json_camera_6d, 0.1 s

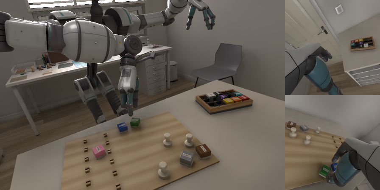R -40 53 659, 9 90 42, -24 43 -87, 26, tips 22 26 153, 22 90 154, 9 54 93. L 340 -415 981, 10 89 44, -70 -26 67, 119, tips 22 14 152, 30 -130 154, 6 -130 154. Camera 425, -10 -89 -44
{"right": {"position": [-0.040, 0.053, 0.659], "rotation": [0.965, 0.020, -0.260, -0.243, 0.428, -0.870], "gripper": 0.026, "thumb": [0.022, 0.026, 0.153], "index": [0.022, 0.090, 0.154], "middle": [0.009, 0.054, 0.093]}, "left": {"position": [0.340, -0.415, 0.981], "rotation": [-0.710, 0.377, -0.595, -0.697, -0.256, 0.670], "gripper": 0.119, "thumb": [0.022, 0.014, 0.152], "index": [0.030, -0.130, 0.154], "middle": [0.006, -0.130, 0.154]}}

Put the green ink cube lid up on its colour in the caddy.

{"right": {"position": [-0.036, 0.080, 0.665], "rotation": [0.965, 0.019, -0.261, -0.243, 0.428, -0.870], "gripper": 0.026, "thumb": [0.021, 0.026, 0.153], "index": [0.022, 0.090, 0.154], "middle": [0.009, 0.054, 0.092]}, "left": {"position": [0.341, -0.414, 0.981], "rotation": [-0.710, 0.377, -0.595, -0.697, -0.257, 0.669], "gripper": 0.119, "thumb": [0.022, 0.014, 0.152], "index": [0.030, -0.130, 0.154], "middle": [0.006, -0.130, 0.154]}}
